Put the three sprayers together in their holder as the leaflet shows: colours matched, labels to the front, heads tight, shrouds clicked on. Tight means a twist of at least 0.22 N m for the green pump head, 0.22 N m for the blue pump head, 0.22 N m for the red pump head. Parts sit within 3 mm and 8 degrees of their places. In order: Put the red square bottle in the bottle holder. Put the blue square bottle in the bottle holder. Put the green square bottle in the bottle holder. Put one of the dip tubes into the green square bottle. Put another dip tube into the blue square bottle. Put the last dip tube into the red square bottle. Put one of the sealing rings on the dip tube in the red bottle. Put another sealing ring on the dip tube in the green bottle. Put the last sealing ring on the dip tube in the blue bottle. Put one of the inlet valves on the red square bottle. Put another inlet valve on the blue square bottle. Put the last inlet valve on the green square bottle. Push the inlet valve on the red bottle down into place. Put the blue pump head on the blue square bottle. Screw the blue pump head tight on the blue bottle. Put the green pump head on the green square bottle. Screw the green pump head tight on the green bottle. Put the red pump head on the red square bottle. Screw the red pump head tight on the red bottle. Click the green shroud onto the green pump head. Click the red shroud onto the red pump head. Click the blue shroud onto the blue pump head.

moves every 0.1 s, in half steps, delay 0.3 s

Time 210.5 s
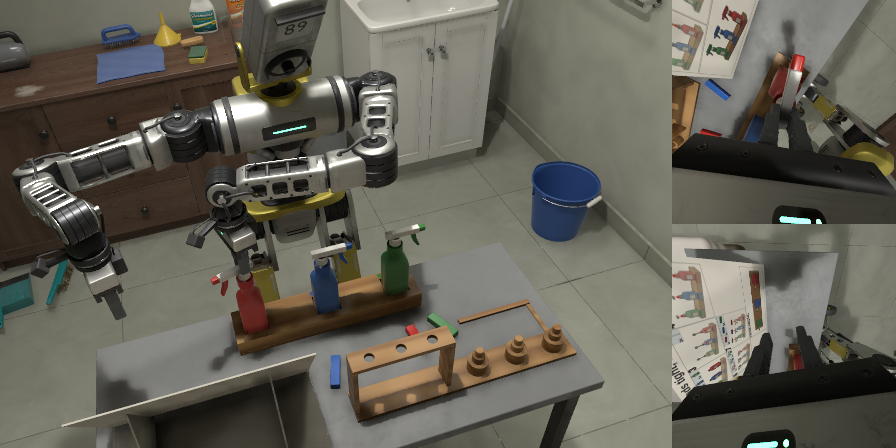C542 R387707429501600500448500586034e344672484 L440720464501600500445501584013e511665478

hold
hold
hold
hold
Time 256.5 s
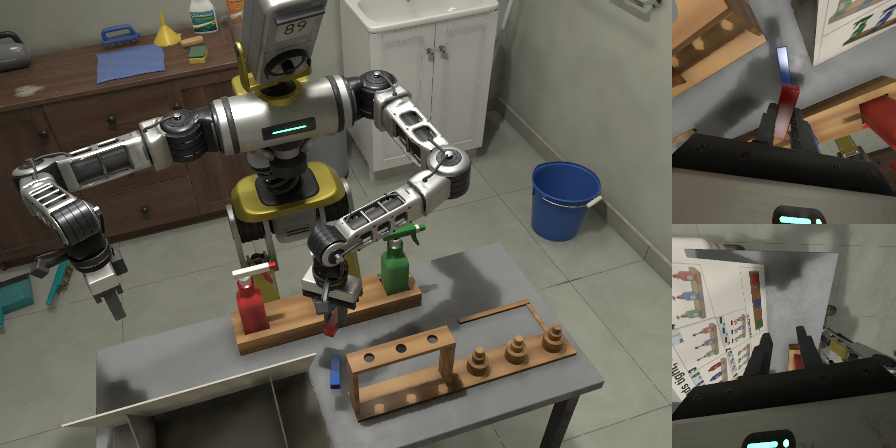C542 R387707429501600500448500586034e344672484 L479737446500600500415500553021e541677482

L402438542500554500500
L408438544500552500500
L413444541500546500500
L425462534500540500500e434472500
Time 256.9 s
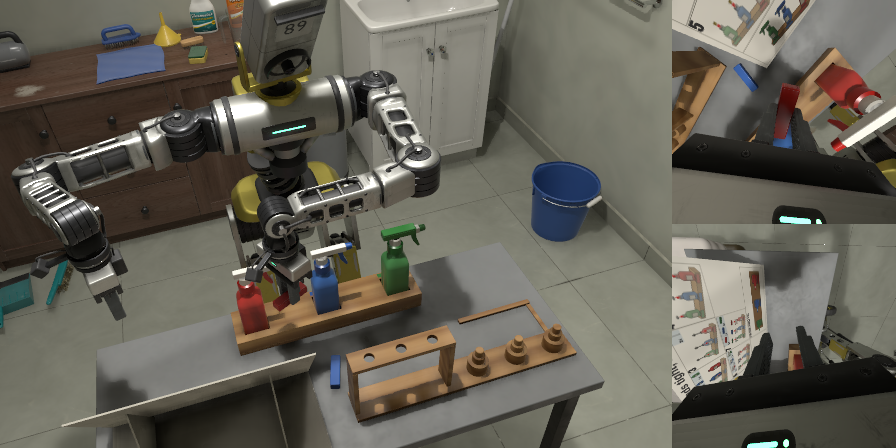C542 R387708429501600500448500586034e344672484 L460725453500600499439500579021e525670478

L442480527500532500500
L467502516501518502500
L487516505
L500518500
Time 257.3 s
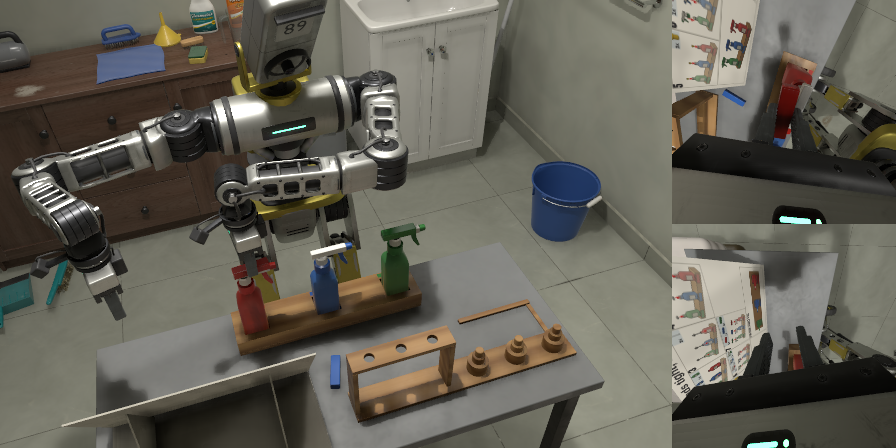C542 R387708429501600500448500586034e344672484 L442715461500600499468501595021e511665478

L500510500500500500500
hold
hold
L502500499
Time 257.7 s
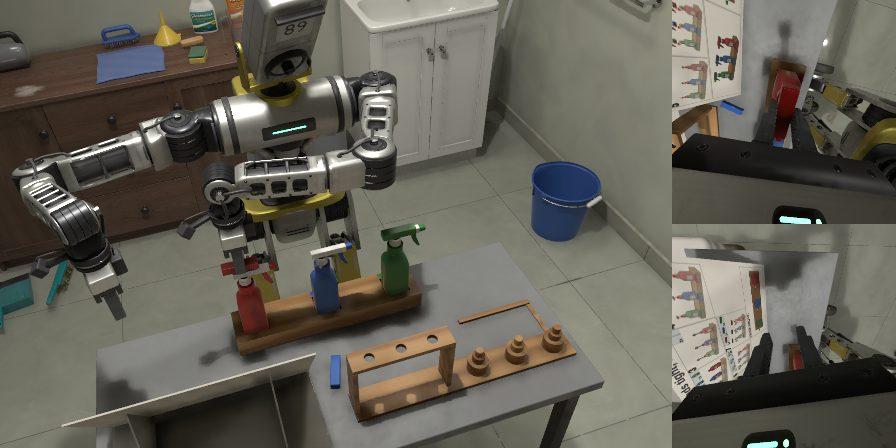C542 R387707429501600500448500586034e344672484 L440717462499600500473500596021e510667478

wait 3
L507506508
L512512514500498500500
L509516511
L503516505
